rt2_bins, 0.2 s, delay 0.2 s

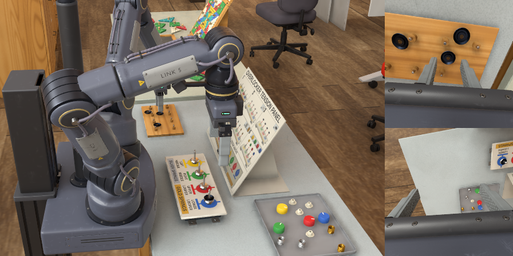R 300 -350 1270, 0 0 -100, 0 100 0, 110. L 229 569 908, 0 0 -100, -10 100 0, 42. Base. Camera 118 -1280 1839, 12 87 -49, 99 -12 1

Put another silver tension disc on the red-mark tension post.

0 128 128 128 128 128 128 0 128 128 124 128 128 128 157 128 128 128
